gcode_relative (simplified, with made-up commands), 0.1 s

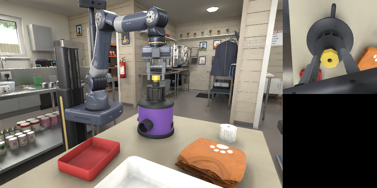R 509 -180 237, -1 1 -100, 97 26 0, 46. Base. Camera 690 -787 299, -37 91 -21, 93 37 -1

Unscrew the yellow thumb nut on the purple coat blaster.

G91 G1 X0.1 Y0.4 Z0.1 A-0.2 B0.2 C-12.2 S46.4
